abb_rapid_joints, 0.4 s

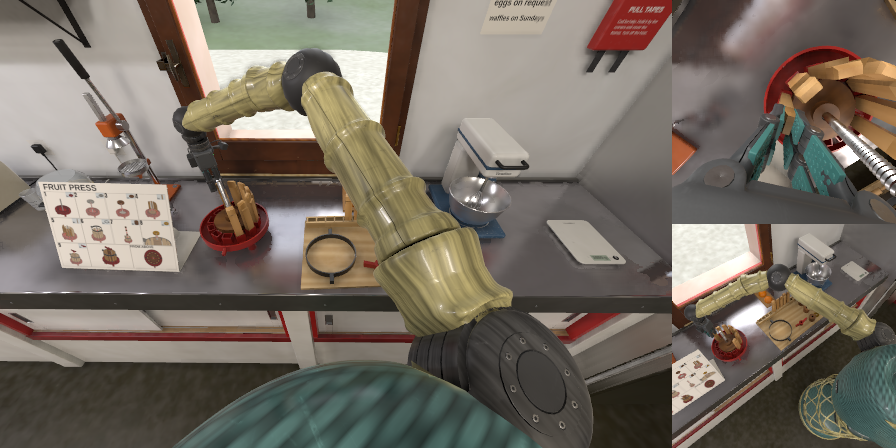R joints 110 18 40 60 131 67 -55, 974 -208 196, 0 -1 -100, -98 18 0, 11. Torso joints 772. Base. Head -40 45. Camera 113 -53 753, 54 -45 -71, -64 -77 0
MoveAbsJ [110.1,18.3,40.3,59.8,130.5,67.0,-55.0], vmax, fine, tool0;
g_MoveTo 10.9;
Set_torso [771.8];
Set_base [0.0,0.0,0.0];
Set_head [-40.0,45.0];

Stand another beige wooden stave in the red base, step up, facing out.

MoveAbsJ [110.0,18.3,40.3,59.8,130.5,66.9,-55.0], vmax, fine, tool0;
g_MoveTo 24.1;
Set_head [-39.9,45.0];
